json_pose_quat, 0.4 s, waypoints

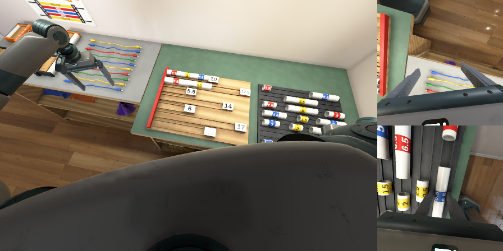R 148 -607 836, 0 0 -100, -92 39 0, 42. L 649 328 948, 0 0 -100, 0 100 0, 128. Base. Head -12 68. Camera 110 -14 1533, 37 -8 -93, -21 -98 0
{"right": {"position": [0.148, -0.607, 0.836], "rotation": [0.001, 0.554, -0.833, -0.001], "gripper": 0.042}, "left": {"position": [0.649, 0.328, 0.948], "rotation": [0.001, 0.000, -1.000, 0.000], "gripper": 0.128}, "base": [0.000, 0.000, 0.000], "head": [-0.210, 1.179]}

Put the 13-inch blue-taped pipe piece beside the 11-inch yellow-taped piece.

{"right": {"position": [0.148, -0.607, 0.834], "gripper": 0.022}, "left": {"position": [0.648, 0.328, 0.947]}, "head": [-0.207, 1.179]}
